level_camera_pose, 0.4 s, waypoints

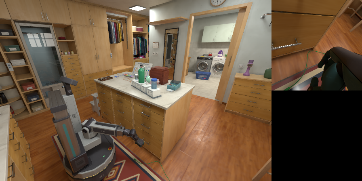R 4 1134 995, -21 96 18, 96 24 -13, 11, tips 17 27 104, 17 70 105, 6 36 87, -9 31 79, -18 32 70. Base. Camera 1475, -1 39 92, 100 3 0
R501784499479596518596524487011t500500500i500500500m500500500r500500500l500500500 B500500500

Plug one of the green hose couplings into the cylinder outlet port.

R503810499483598511593512534011m500500499r500500499
